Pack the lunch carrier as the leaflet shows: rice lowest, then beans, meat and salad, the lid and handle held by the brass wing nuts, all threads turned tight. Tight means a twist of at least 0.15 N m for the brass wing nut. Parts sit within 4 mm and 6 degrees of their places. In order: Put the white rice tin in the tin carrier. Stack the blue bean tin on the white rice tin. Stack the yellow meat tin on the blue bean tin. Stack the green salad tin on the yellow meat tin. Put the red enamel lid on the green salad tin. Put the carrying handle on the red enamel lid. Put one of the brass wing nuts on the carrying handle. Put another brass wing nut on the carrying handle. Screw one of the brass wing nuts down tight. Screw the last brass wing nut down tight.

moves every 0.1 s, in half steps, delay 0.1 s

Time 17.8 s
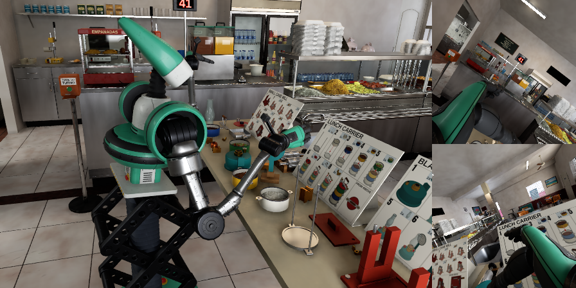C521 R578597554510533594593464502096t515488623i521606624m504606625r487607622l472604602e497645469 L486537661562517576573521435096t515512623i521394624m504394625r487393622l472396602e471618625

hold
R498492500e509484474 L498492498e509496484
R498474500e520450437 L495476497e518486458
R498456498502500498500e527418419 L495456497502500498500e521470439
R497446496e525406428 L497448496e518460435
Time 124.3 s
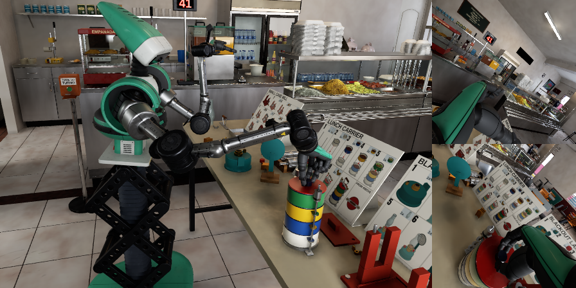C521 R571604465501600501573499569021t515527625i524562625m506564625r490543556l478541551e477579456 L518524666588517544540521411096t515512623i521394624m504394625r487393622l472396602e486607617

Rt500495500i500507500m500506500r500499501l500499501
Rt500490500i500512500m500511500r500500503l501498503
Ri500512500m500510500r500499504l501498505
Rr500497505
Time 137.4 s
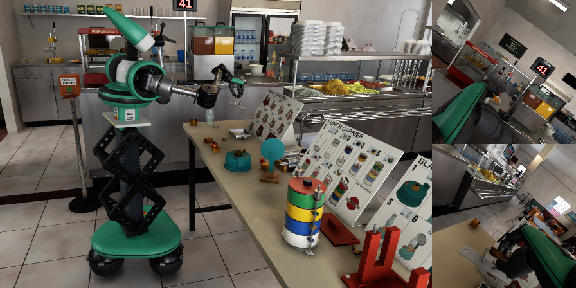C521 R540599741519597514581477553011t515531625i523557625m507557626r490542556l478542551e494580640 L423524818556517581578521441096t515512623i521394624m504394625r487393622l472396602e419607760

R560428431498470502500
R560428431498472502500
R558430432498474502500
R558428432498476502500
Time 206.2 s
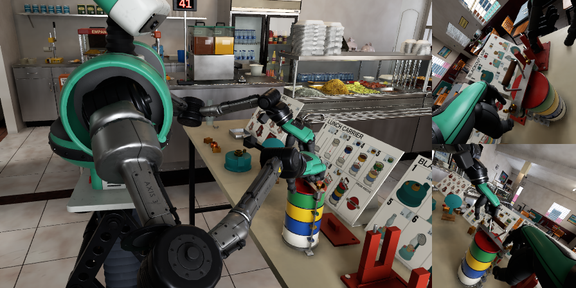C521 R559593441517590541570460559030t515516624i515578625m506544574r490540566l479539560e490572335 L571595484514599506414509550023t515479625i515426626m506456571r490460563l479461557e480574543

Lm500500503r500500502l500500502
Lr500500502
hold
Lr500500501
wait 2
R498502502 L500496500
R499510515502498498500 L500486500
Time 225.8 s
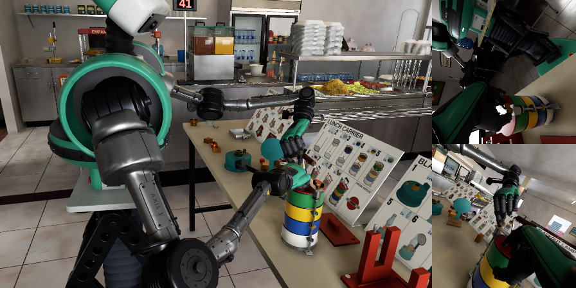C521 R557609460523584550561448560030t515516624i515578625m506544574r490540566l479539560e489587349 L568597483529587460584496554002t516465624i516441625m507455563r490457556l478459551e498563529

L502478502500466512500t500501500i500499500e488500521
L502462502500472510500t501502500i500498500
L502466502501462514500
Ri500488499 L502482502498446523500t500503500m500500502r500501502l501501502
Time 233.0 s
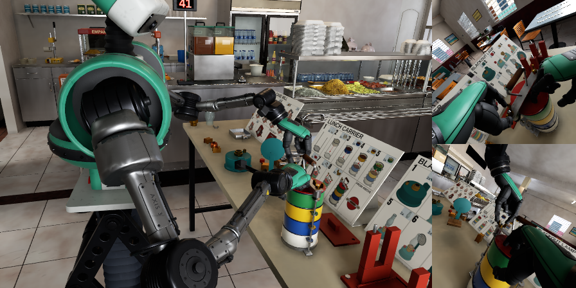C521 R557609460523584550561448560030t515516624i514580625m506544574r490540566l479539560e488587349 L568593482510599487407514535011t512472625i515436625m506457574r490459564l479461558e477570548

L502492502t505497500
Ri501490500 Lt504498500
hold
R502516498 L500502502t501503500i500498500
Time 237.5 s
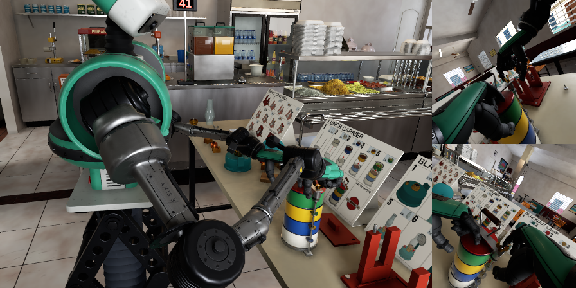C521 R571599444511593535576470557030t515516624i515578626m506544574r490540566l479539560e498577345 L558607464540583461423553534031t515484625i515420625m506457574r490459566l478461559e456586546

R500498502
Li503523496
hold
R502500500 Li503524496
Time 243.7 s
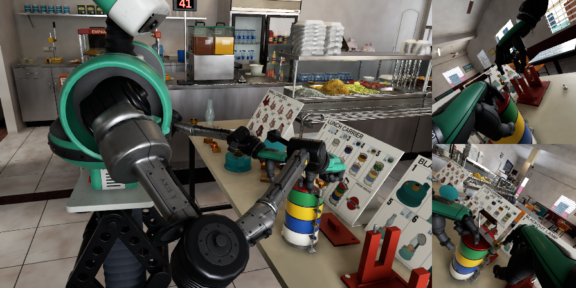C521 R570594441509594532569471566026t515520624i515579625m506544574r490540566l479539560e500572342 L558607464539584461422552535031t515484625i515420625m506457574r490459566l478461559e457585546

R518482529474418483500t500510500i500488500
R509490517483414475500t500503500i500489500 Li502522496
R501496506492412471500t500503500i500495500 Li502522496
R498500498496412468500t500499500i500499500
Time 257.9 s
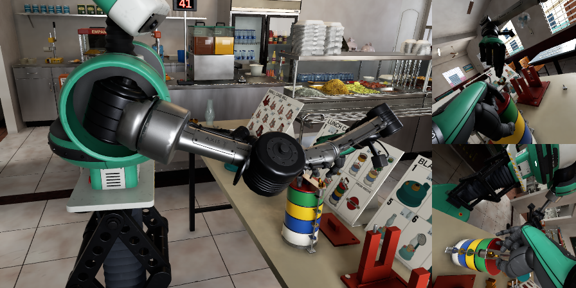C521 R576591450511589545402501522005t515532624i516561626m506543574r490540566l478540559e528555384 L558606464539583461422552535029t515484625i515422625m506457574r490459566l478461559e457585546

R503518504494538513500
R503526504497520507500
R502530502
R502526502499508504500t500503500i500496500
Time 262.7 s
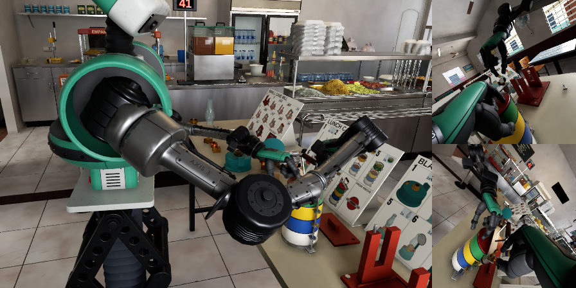C521 R577591448509596527469477592005t515532624i515561625m506543574r490540566l479539560e519566363 L558606464539583461422552535029t515484625i515423625m506457574r490459566l478461559e457585546

R498502502503402463500 Li501512499
R500502502503402463500
R500502502505408464500
R502504502510418468500
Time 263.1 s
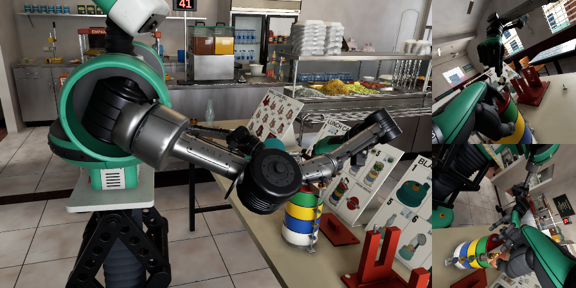C521 R576591449512592538413491549005t515532624i515561625m506543574r490540566l479539560e525560376 L558606464539583461422552535029t515484625i515423625m506457574r490459566l478461559e457585546

R502504502510436476500
R502502502505456485500
R502502502502476491500 Li501512498
hold
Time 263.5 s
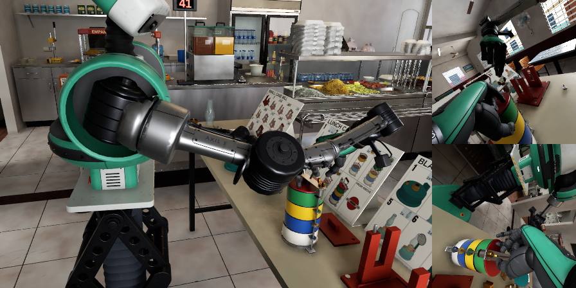C521 R576591450509587548401503512005t515532624i515561625m506543574r490540566l479539560e528555385 L558606464539583461422552535029t515484625i515422626m506457574r490459566l478461559e457585546

hold
hold
R502500502497512505500
R503502504496524509500e497504484 Li501512499
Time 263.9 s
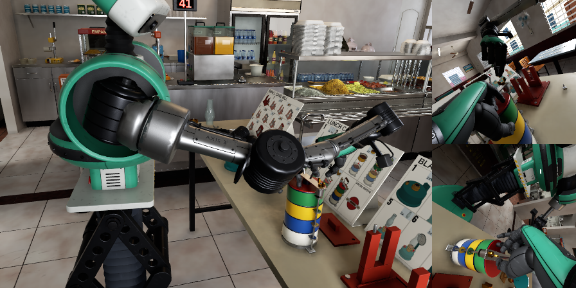C521 R576591450508587549401505509005t515532624i515561625m506543574r490540566l479539560e528555385 L558607464539584461422552535029t515484625i515422625m506457574r490459566l478461559e457585546

R501508504494534511500
R501514504494536513500
R502522502496524509500
R504526499
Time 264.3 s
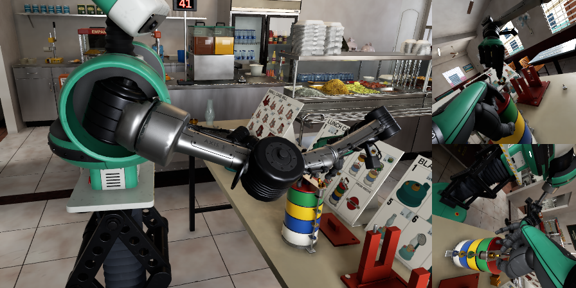C521 R576593450512590542405498531005t515532624i515561625m506543574r490540566l479539560e527557382 L558607464539584461422552535030t515484625i515422625m506457574r490459566l478461559e457585546

R502526500 Li501513499
R502522502500506502500t500502500i500498500
R502512502497536515500t500504500i500496500
R502504502491568528500t500504500
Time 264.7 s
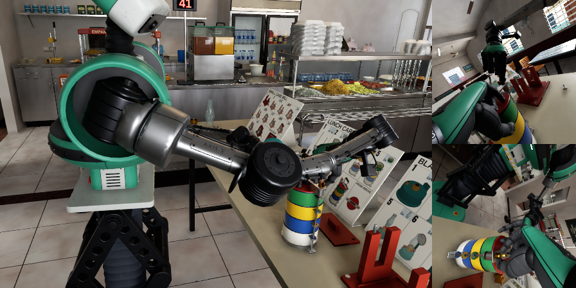C521 R576598450512590541407496536004t515533624i516560625m506543574r490540566l479539560e526559382 L558607464539584461422552535030t515484625i515422626m506457574r490459566l478461559e457585546

R502500502492586534500t500499500i500495500
R503500504495590536500t502503499i501497499e470532441
R505502503499594535500t502508497i501493497m500500497r500500498l500500498
R506502501501596535500t503512496i502491496r500500497l501500497
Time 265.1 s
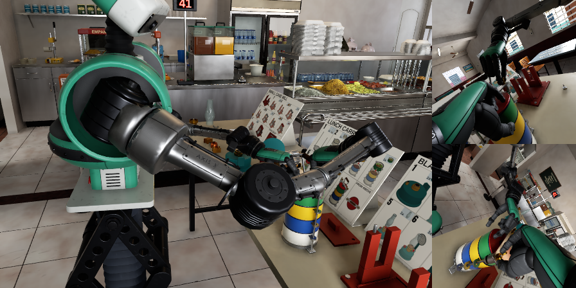C521 R576597450510595528446481582003t513533624i516558626m506543574r490540566l479539560e522565372 L558607464539584461422552535030t515484625i515421626m506457574r490459566l478461559e457585546

R507502503499600537500t504511497i501493498m501500497 Li501514498
R505502505497600539500t502508498i501494498m500500497r500500497l501501497
R505504505498598531500m500500497r500500497 Li501514498
R505504503496596521500m500500497l500500498
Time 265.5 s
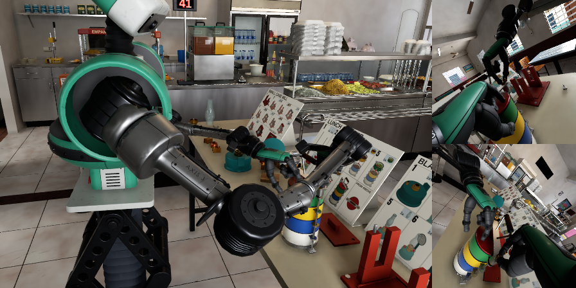C521 R576597450503598522517478596000t514536623i517554624m506543570r490540562l479540556e515570361 L558606464539583461422552535030t515484625i515422625m506457574r490459566l478461559e457585546

R503504504492596520500m500500497r500500497l500500498
R505504503490596522500
R507504503492598524500m500500497r500501497l500501498 Li502515498
R508506500497598525500
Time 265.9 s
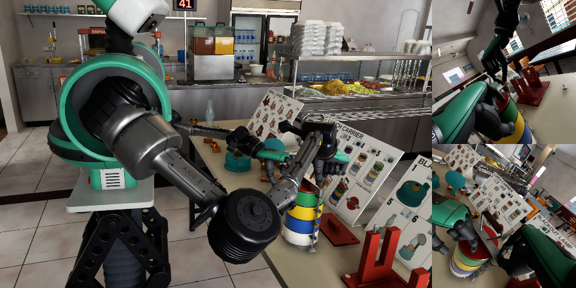C521 R576597451501599515575490565000t513537623i517554624m506543567r491540559l479540554e513570357 L558606464539583461422552535030t515484625i515422625m506457574r490459566l478461559e457585546

R506506497506598523500
R503506495516598519500m500501498r499501498l500501498e502522542
R501506494523598514500
R497506494526596509500
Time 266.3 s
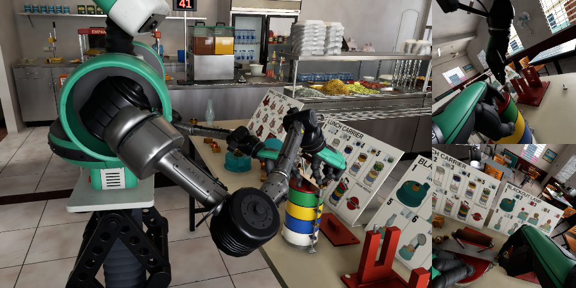C521 R577597451499597523600501502000t513540623i517553624m507544564r490542557l478541552e514574365 L558606464539583461422552535029t515484625i515422625m506457574r490459566l478461559e457585546

R495508497525596505500
R495508497521592504500e495526560
R496506499513562502500m500501499r500501500
R498506500504528501500
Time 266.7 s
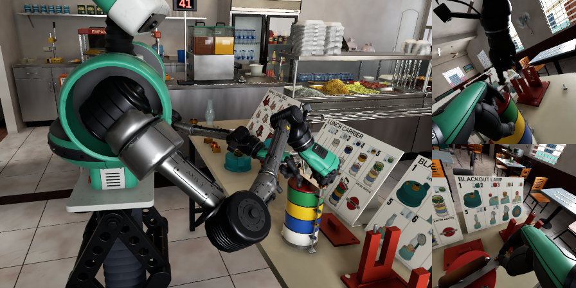C521 R576597450516592535581508442000t513541622i517553624m507544563r490542556l478541551e513580375 L558606464539583461422552535029t515484625i515422625m506457574r490459566l478461559e457585546

hold
Rt502500500i500499499
R502506500498498502500m500499501r500500501l500500501
R502506502494482503500t502498501i500501500m500498503r500499502 Li500515498
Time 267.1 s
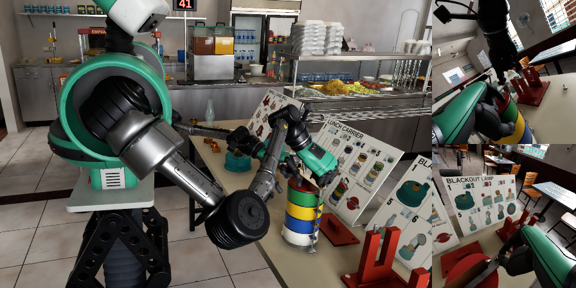C521 R576597450518592535578509437000t514541622i517553624m507545563r490542556l478541551e512581378 L558606464539583461422552535029t515484625i515422625m506457574r490459566l478461559e457585546

R502504502490464502500t502495501i499505501m500499503r500498506l501499503
R504498501486450503500t501492502i498507502m500499509r500499505l500499505
R506490501486444503500t501492502i499508502r500498505l500499504
R506474501488452502500i499507501r500498503
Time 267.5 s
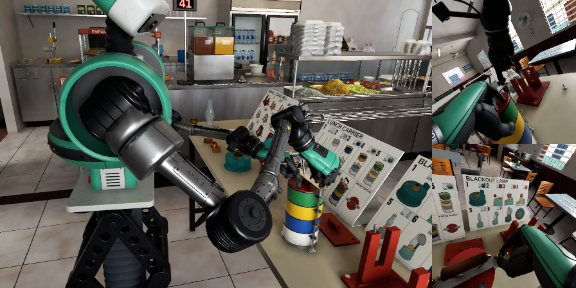C521 R576597450509594532591506459001t515535624i516559625m507543569r490541562l478540555e513579374 L558606464539583461422552535029t515484625i514422625m506457574r490459566l478461559e457585546

R504462501490464500500i500502500r500499503l500500502 Li502515498
R504470501487456496500m500500502e516470479
R506488501481434496500
R506498501480414490500r500501501l501500501
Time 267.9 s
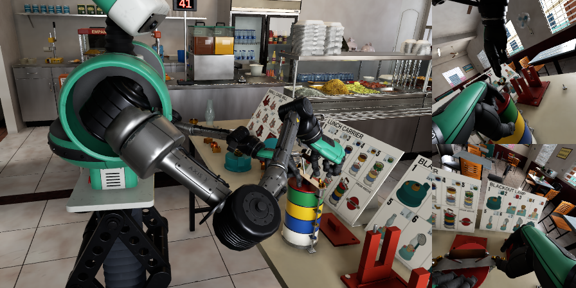C521 R577591450501597525600502490006t515532625i516562625m507543574r490539565l478540558e516574369 L558607464539583461422552535029t515484625i515422625m506457574r490459566l478461559e457585546

R506498499483404485500
R504502497490400480500
R501502496497400476500l500499501 Li501514498
R501502494506400477500
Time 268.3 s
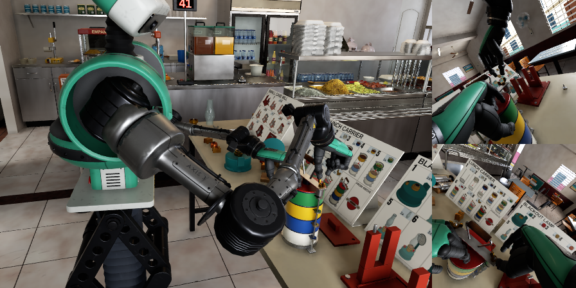C521 R577591450500599514583493555006t515531625i516562625m507543574r490540566l479540558e516570361 L558606464539583461422552535029t515484625i515423625m506457574r490459566l478461559e457585546

R503502493508398478500
R505502493508398478500
R505500495508400476500
R503500495507400472500
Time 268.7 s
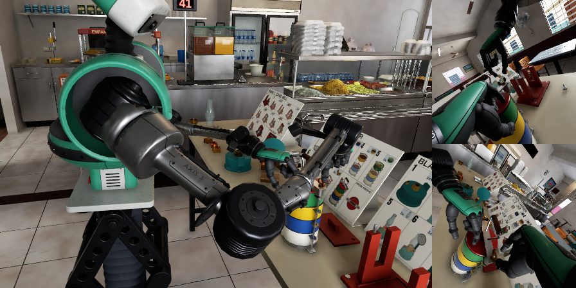C521 R577591448504598520525480595006t515531625i516562625m507543574r490540566l478539559e515567357 L558606464539584461422552535029t515484625i515423625m506457574r490459566l478461559e457585546

R502502498506400468500 Li501513498
R500502500505402464500
R498504500503402463500
R498504502503402461500
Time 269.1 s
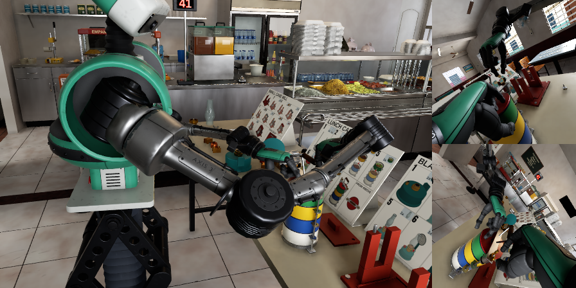C521 R577591448510595529454478586006t515531625i516562625m507543574r490540566l478539559e520566366 L558606464539583461422552535029t515484625i515423625m506457574r490459566l478461559e457585546

R500502502503404461500
R500502502505410464500 Li501512499
R502502502508416468500
R502502502510434476500
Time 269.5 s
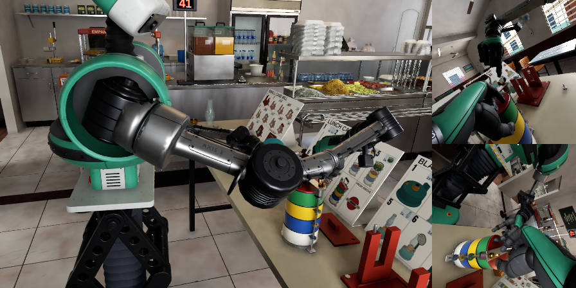C521 R576591449512590541408495538006t515531625i516562625m507543574r490540566l478539559e526559379 L558606464539583461422552535029t515484625i515423625m506457574r490459566l478461559e457585546

R503502504507454484500
R502502502502476491500
hold
R504502499500498500500
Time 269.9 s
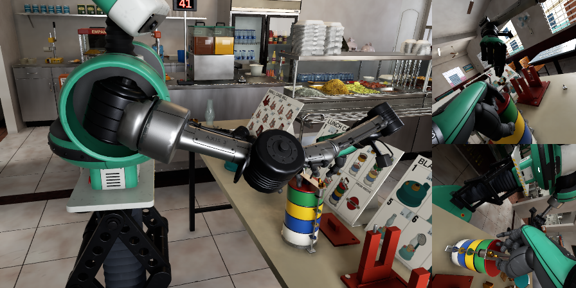C521 R576591450508587548401504510006t515531625i516562625m507543574r490540566l478539559e528555386 L558606464539583461422552535029t515484625i515422625m506457574r490459566l478461559e457585546

R504500499500500500500
hold
Li502512498
R502502500
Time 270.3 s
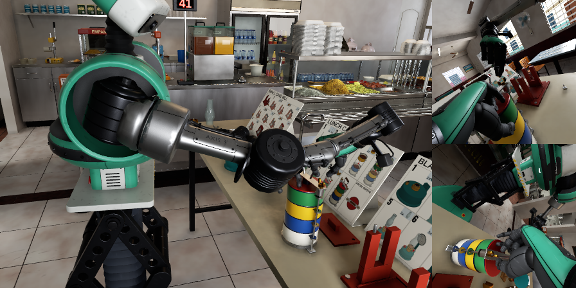C521 R576591450508587548401504510006t515531625i516562625m507543574r490540566l478539559e528555386 L558607464539584461422552535029t515484625i515422625m506457574r490459566l478461559e457585546

hold
R502502500498506502500
R502502502497518507500
R501504504496530511500e496510480
R499508504492540514500
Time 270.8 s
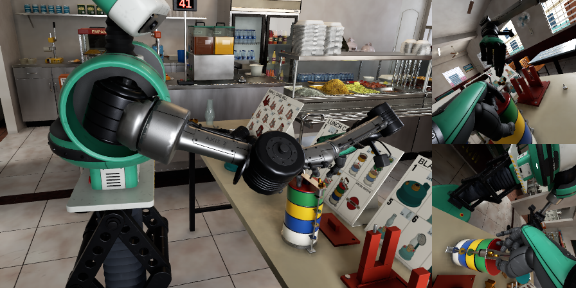C521 R576591450510588546402501518006t515531625i516562625m507543574r490540566l478539559e528555385 L558607464539584461422552535029t515484625i516423625m506457574r490459566l478461559e457585546

R500514502492538514500 Li500512499
R502522502498524509500
R502528502
R502528500
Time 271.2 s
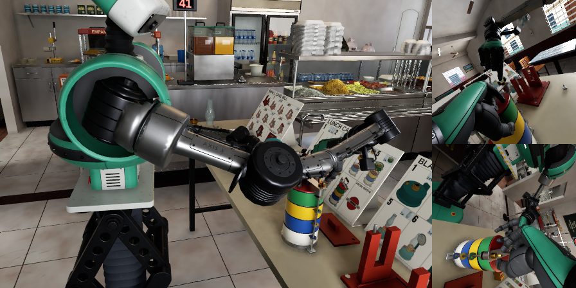C521 R576595450512591540408495539006t515531625i516562625m507543574r490540566l478539559e527559381 L558607464539584461422552535029t515484625i515422625m506457574r490459566l478461559e457585546

R502522502497514507500t500506500i500496500 Li501512499
R502510502494548520500
R503502504494576530500t500506500i500496500
R502500502497588535500t500502499i500499500e473532442
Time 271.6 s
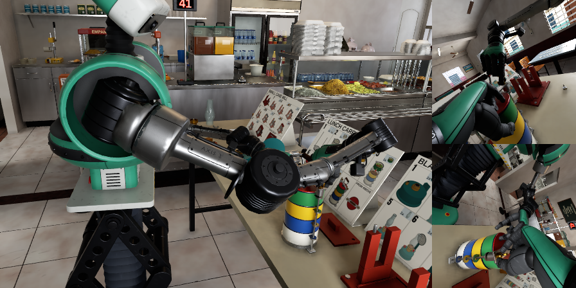C521 R576598450512593535419489558002t515534625i516560626m507543574r490540566l478539559e525562379 L558607464539583461422552535029t515484625i515422625m506457574r490459566l478461559e457585546

R504500501499592535500t501507498i501495498m500500499r500500499 Li501513499
R504500501499594535500t503511496i502490496m500500497r500500497l501500497
R505500505499596535500i502489496m500500497
R505500505497596537500t503508497i501491497m500500497r500500497 Li502513499
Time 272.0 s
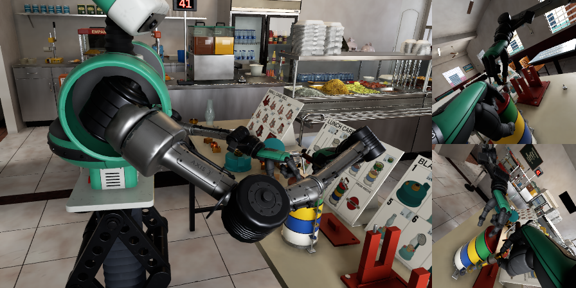C521 R576598450508596525475477594000t514536624i516559625m507543572r490540564l479539558e519568367 L558606464539584461422552535029t515484625i514422626m506457574r490459566l478461559e457585546

R505502503499596535500t502507498i501494498m500500497r500500497l501501498
R504502501497598525500t500507498m500500497l500501498
R503502504494598520500i500498500m500500497r500500497l500500498
R505502503492596520500t501507498r500501498l500501498
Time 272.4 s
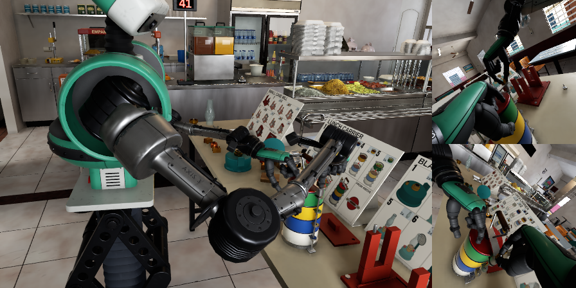C521 R576598450503598520536481591000t515536624i517555624m507543569r490540561l479540555e513570358 L558606464539583461422552535030t515484625i515422626m506457574r490459566l478461559e457585546

R507504503492596522500m500501498
R509504502495596525500i500497499
R508504498501596524500 Li501514498
R507506497512596520500t503508498i501496499m500500499r499501499
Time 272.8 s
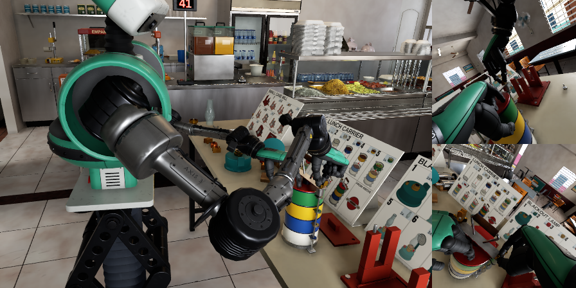C521 R576597451498599514591496542000t514537624i516555624m507544566r490541559l479541553e514572361 L558606464539583461422552535030t515484625i515422626m506457574r490459566l478461559e456585546

R505506493521596514500t503510497i501495498m500500498r500501498l500500499e497526537
R501506494526596509500t502508497m500501498l500500498
R499506494522580506500m500501498r500501498
R502506498511544504500t501504499i500497499l500501499
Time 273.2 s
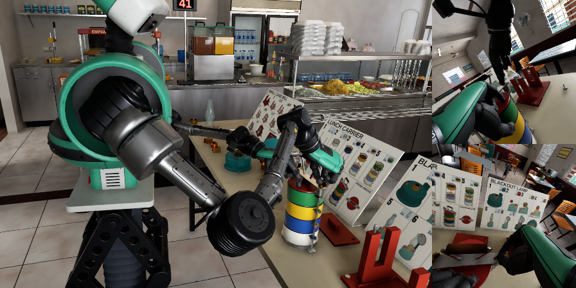C521 R576597450504595529597503477000t514541622i517554624m507545564r490542557l478541552e513577369 L558606464539583461422552535029t515484625i515422626m506457574r490459566l478461559e457585546

R504506499503514504500
Rt502502500i500498500m500499501r500500501l500500501
hold
R502508498502516502500
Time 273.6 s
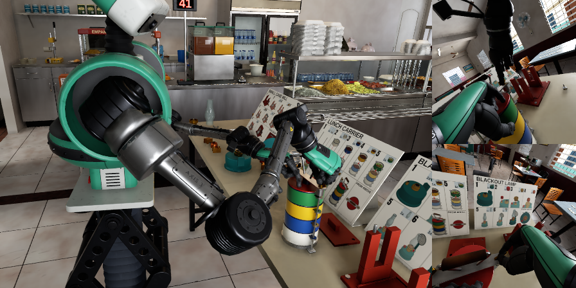C521 R576597450507594532594505466000t513541623i517554624m507544564r490542557l478542552e513579372 L558606464539583461422552535029t515484625i515422626m506457574r490459566l478461559e457585546

R500508498511550502500m500500502r500500501l501499501
R498508498513562504500e498514543
R500508498509542502500
Rt502504499i500497499l500500501
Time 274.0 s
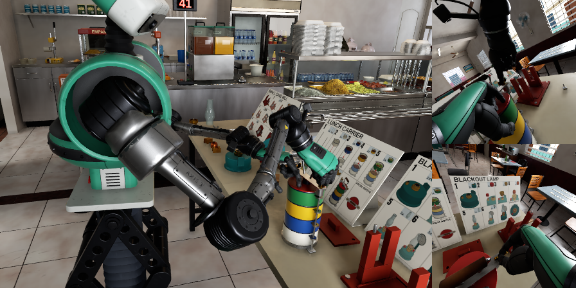C521 R576597450517592535580508440000t514541623i517554624m507544566r490542558l479541553e512581377 L558606464539583461422552535029t515484625i515422626m506457574r490459566l478461559e457585546

Li501513498
hold
R504508499496490503500t501502500i500499500
R504508499493474503500t501500500i501500500
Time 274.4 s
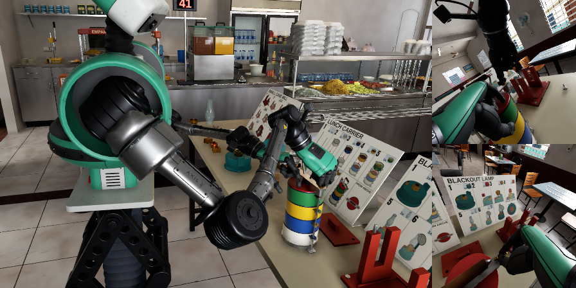C521 R576597450518592535578508438000t514541623i517553624m507544566r490542559l478541554e512582378 L558606464539583461422552535029t515484625i515422625m506457574r490459566l478461559e457585546

R506504499488458502500t500499500i500501500
R506496501486446503500t500498500i500502500
R506484501486446503500t500498500i499503500
R506468501490460502500t500497500i499504500
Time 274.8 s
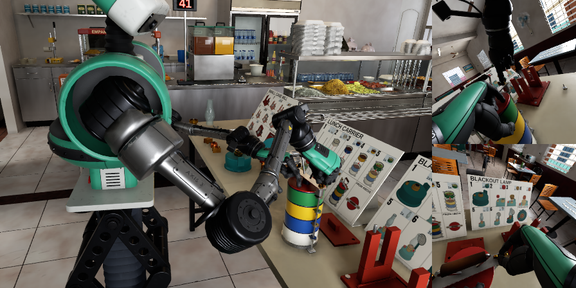C521 R576597450509594532591506459000t514540623i517554624m507544566r490542559l478541554e513580373 L558606464539583461422552535029t515484625i515422625m506457574r490459566l478461559e457585546

R504464501489462498500t501495500i499504500m500499503r500499503l500500502
R505478503483444495500t501495501i499504501m500499505r500498503e514470475
R505492503480424492500t501496501i499504501m499500505r500498504e509470464
R506500501481410487500t501497501m499500505r500498503l500500502e504472456
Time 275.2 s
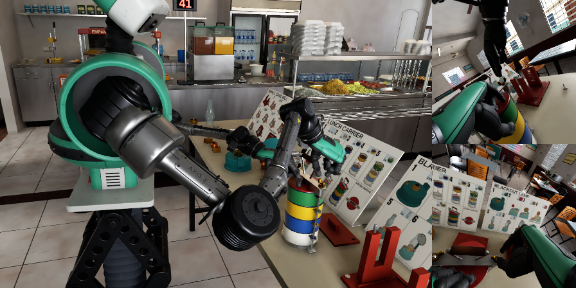C521 R577591450499597523600501498002t514535624i516559625m507543570r490541561l478541555e515574369 L558606464539583461422552535029t515484625i515422625m506457574r490459566l478461559e457585546

R504502499486402482500m500500502r500500502
R502502498494400479500m500500502r500500502
R501502496502398477500r500500502l501499503
R503502493506398478500r500500502l500500501
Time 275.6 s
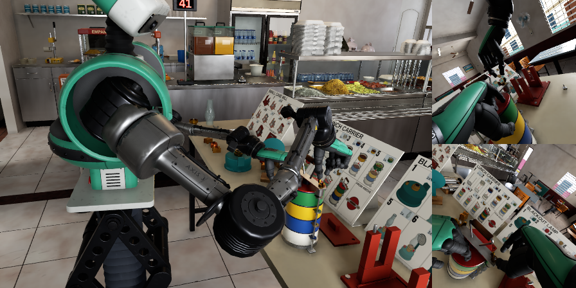C521 R577591450500599514578491562005t515533624i515561625m506543573r490540564l478540557e515570360 L558606464539583461422552535029t515484625i515423625m506457574r490459566l478461559e457585546

R505502493508398478500m500500501l500500501
R505502493510400478500l500499501
R503502495509400474500
R501500496506400468500
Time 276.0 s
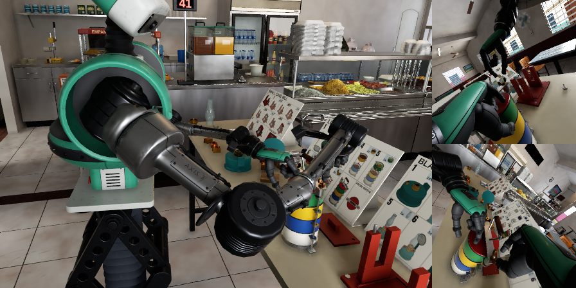C521 R577591449504598521516479596005t515532624i515561625m506543574r490540566l478539559e515568358 L558606464539583461422552535029t515484625i515423625m506457574r490459566l478461559e457585546

R500502498505400464500 Li501512499
R500502500503402463500
R500502502503402463500
R500502502503402463500
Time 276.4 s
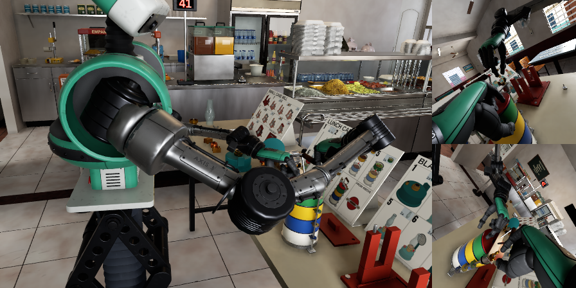C521 R577591449511595530446480582005t515532624i515561625m506543574r490540566l478539560e521565368 L558606464539584461422552535029t515484625i515422625m506457574r490459566l478461559e457585546

R500504502505406464500
R500502502508414466500
R500502502509426472500 Li501513499
R502502502508444478500
